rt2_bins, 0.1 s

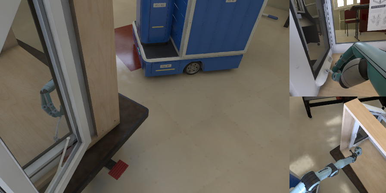R 810 786 347, -14 70 -70, 87 43 24, 2, tips 19 47 147, 25 64 149, 5 70 149, -15 62 145, -33 65 130. Camera 613 1445 1065, -16 -69 -71, -98 19 4

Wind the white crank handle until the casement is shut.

0 126 134 135 128 128 128 255 128 128 128 128 128 128 128 128 128 128 128 128 128 128 128
